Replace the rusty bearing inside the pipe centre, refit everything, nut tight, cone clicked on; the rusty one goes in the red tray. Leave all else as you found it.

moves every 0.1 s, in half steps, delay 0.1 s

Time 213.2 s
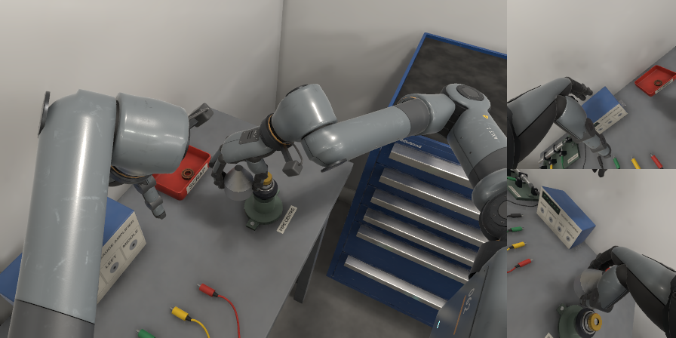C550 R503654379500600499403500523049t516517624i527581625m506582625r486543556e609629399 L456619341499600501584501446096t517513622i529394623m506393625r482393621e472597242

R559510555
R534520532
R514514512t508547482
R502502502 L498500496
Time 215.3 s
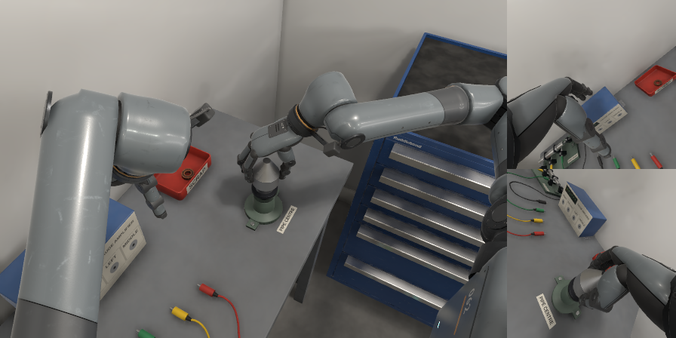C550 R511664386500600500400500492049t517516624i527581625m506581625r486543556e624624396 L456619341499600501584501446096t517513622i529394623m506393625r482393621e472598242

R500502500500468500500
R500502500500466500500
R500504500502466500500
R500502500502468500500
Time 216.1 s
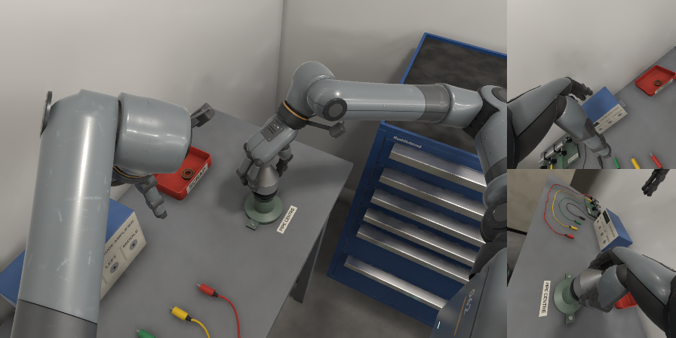C550 R510667386500600499418499443049t517516624i527581625m506581625r486543556e616632397 L456620341499600500584501446096t517513622i529394623m506393625r482393621e472598242

R500500500502468500500
R500500500500468500500
R500500500500470500500
R500498500500480500500
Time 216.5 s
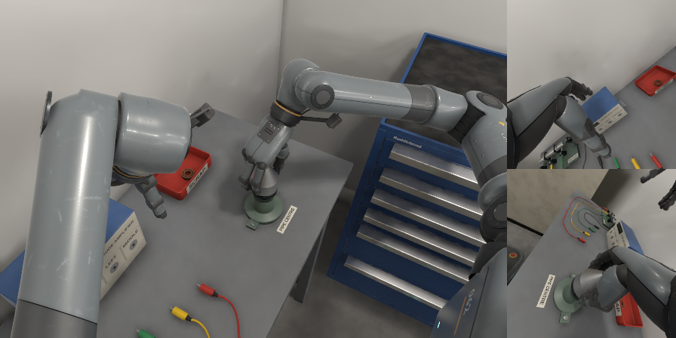C550 R510668386500600500432500427049t517516624i527581625m506581625r486543556e610635398 L456619341499600501584501446096t517513622i529394623m506393625r482393621e472598242

R500498500
hold
hold
R500508500
R500518500
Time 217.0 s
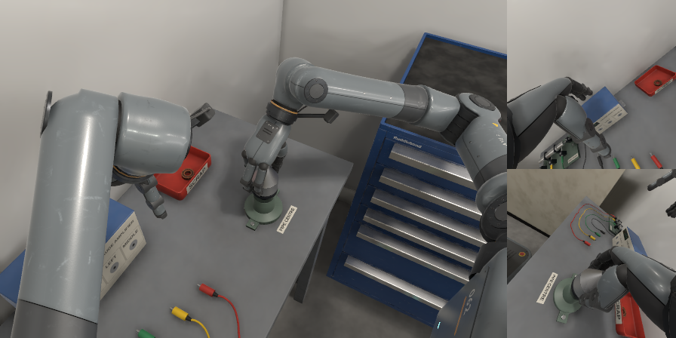C550 R510668386500600500437500423049t517516624i527581625m506581625r486543556e609636398 L456619341499600501584501446096t517513622i529394623m506393625r482393621e472598242

R500526500
R500532500500500498500
R500532500
hold
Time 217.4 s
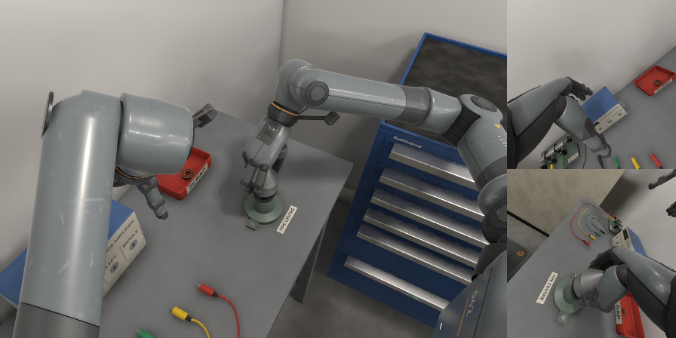C550 R510669386499600501436500423048t517516623i527581625m506581624r486543556e609636398 L457619341499600501584501446096t517513622i529394623m506393625r482393621e472598242

R500530502
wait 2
R500516502e502496500
R500504502
R500492502 L497502504
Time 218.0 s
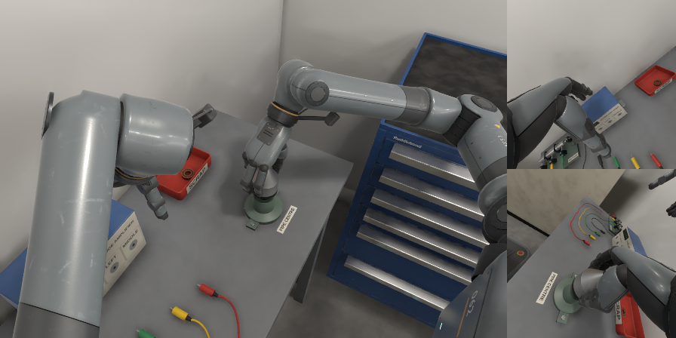C550 R510669386500600500436500423049t517516623i527580625m506581624r486543556e609635398 L456619341499600501584501446096t517513622i529394623m506393625r482393621e472597242

R500482502
R500482502
hold
hold
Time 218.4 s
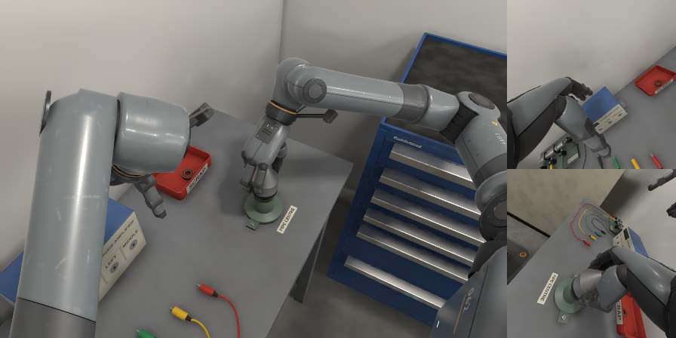C550 R510668386501600499437500423049t517516623i527581625m506581625r486543556e609635398 L456619341499600500584501446096t517513622i529394623m506393625r482393621e472597242

R500488500
R500498500t503537489i499481497m500480494
Rt501513498i500494500m500493499
Rt500499500i500501500m500501500
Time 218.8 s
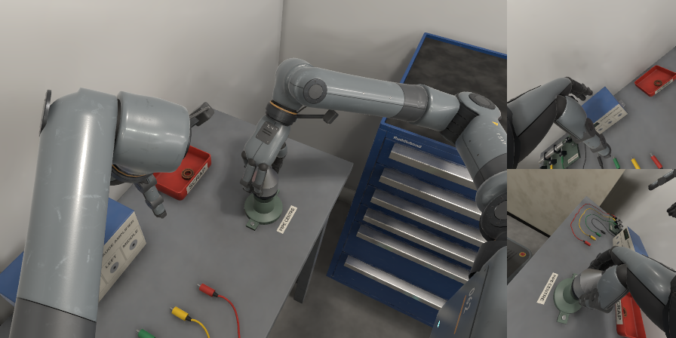C550 R510669386500600500437500423049t517515623i527581625m506581625r486543556e609635398 L456619341499600501584501446096t517513622i529394623m506393625r482393621e472597242

Rt500499500i500501500m500501500
Rt500499500i500502500m500502500
Rt500499500i500502500m500502500
Rt500495500i500505500m500505500r500499502
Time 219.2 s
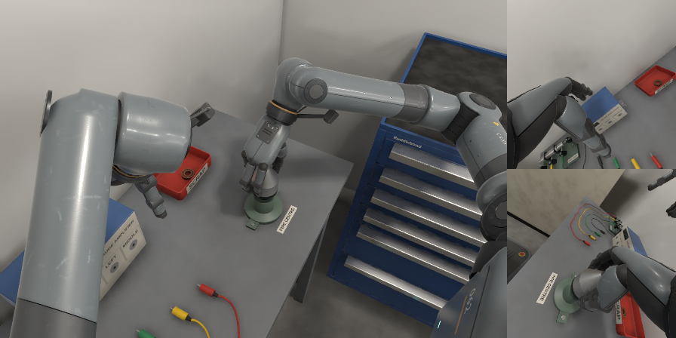C550 R510668386500600500436500423055t517513624i527584625m506584625r486543556e609635398 L456619341499600501584501446096t517513622i529394623m506393625r482393621e472597242

Rt500488500i501511500m500510500r500499505
Rt500490500r500499505
Ri500505500m500505500r500499505
R502496500t500496500i500502500m500503500r500499505
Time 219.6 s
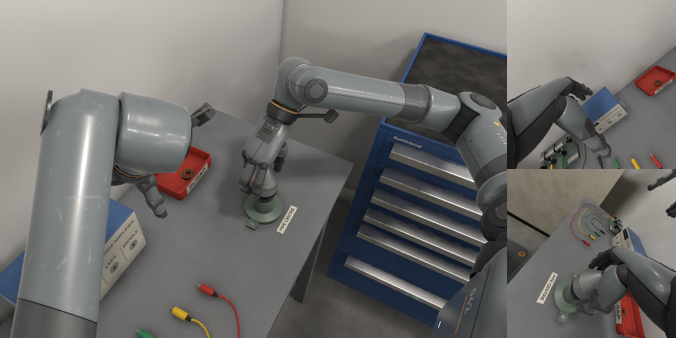C550 R510668386500600500436500423075t517503624i528594625m506593625r487542561e609635398 L456619341499600501584501446096t517513622i529394623m506393625r482393621e472597242

R502474500t500493500i500505500m500505500r500499505
R500446500i500503500m500504500r500499504
R498420498t500496500
R488408500
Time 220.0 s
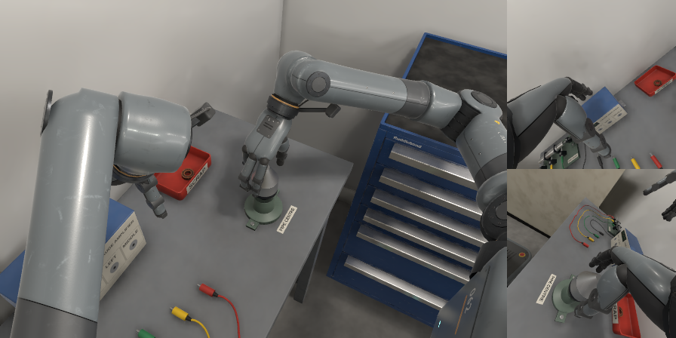C550 R510660386500600500436500423085t517496624i528598625m506597625r487540566e608632399 L456619341499600501584501446096t517513622i529394623m506393625r482393621e472597242

R456424502
R422448504
R418470504
R436484502
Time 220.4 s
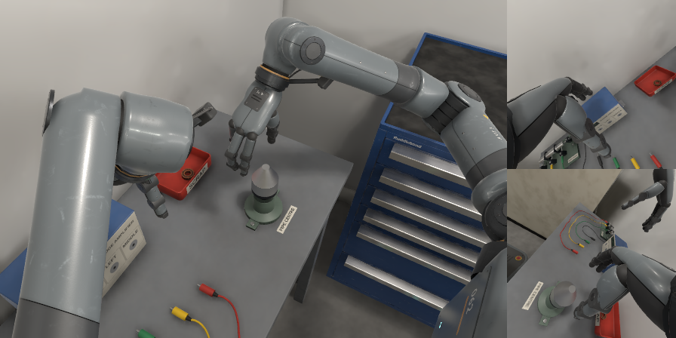C550 R497646387501600499437500423085t517496624i528597625m506597625r487540567e591630399 L456619341499600501584501446096t517513622i529394623m506393625r482393621e472597242

R466492500
hold
hold
hold
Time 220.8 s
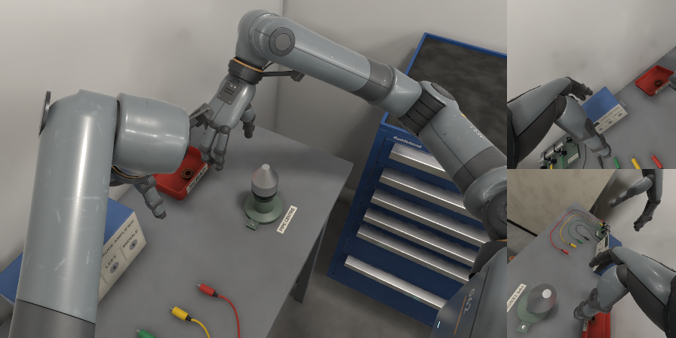C550 R493644387500600500437500423085t517496624i528597625m506597625r487540567e586629398 L456619341499600501584501446096t517513622i529394623m506393625r482393621e472597242

hold
hold
hold
hold
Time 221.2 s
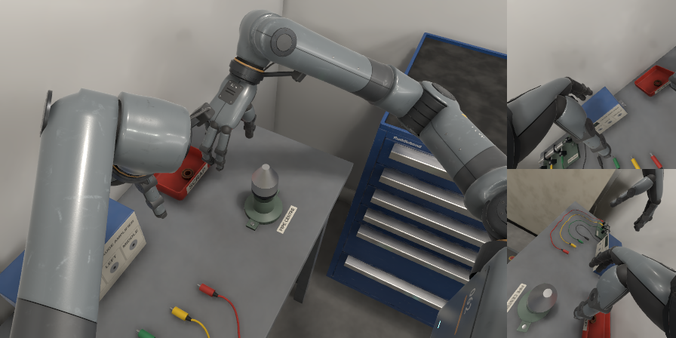C550 R493645387500600500436500423085t517496624i528597625m506597625r487540567e587629398 L456619341499600501584501446096t517513622i529394623m506393625r482393621e472597242

hold
hold
hold
hold
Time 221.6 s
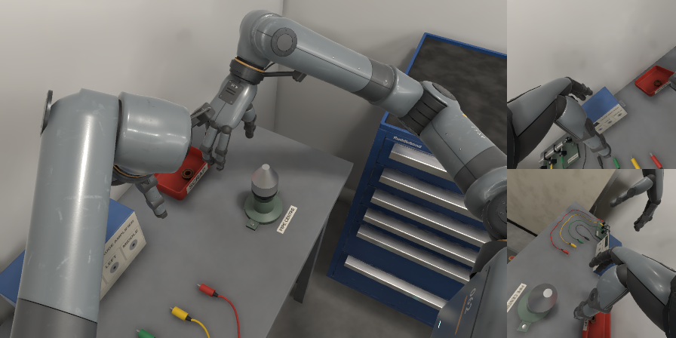C550 R493645387500600500436500423085t517496624i528597625m506597625r487540567e587629398 L456619341499600501584501446096t517513622i529394623m506393625r482393621e472597242

hold
hold
hold
hold
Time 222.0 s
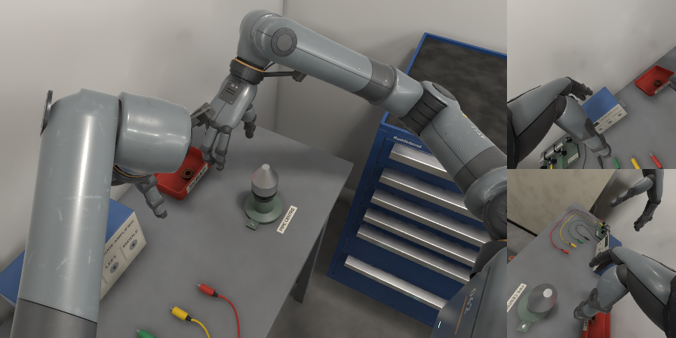C550 R493645387500600500436500423085t517496624i528597625m506597625r487540567e587629398 L456619341499600501584501446096t517513622i529394623m506393625r482393621e472597242

done
